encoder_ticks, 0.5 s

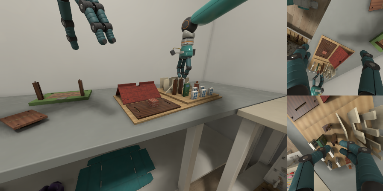R joints 67 121 -62 90 117 -73 31, 381 -613 126, 0 0 -100, 74 -67 0, 22, tips 0 -20 146, 12 19 147, -12 19 146. L joints 142 29 -84 85 -65 73 95, 441 -160 238, 4 -25 -97, 99 17 0, 126, tips 0 75 145, 12 -74 147, -12 -74 147. Torso joints 376. Base. Head -46 18. Camera 159 -67 183, 66 -68 -31, -72 -70 0
2813,3425,1347,3070,3381,1220,2406,22,0,-20,146,12,19,147,-12,19,146,3662,2379,1095,3012,1304,2879,3126,126,0,75,145,12,-74,147,-12,-74,147,376,0,0,2048,1527,2253

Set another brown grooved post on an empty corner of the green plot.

2799,3411,1332,3078,3375,1255,2408,22,0,-20,145,12,20,147,-12,19,146,3662,2379,1095,3012,1304,2879,3126,126,0,75,145,12,-74,147,-12,-74,147,376,0,0,2048,1527,2253
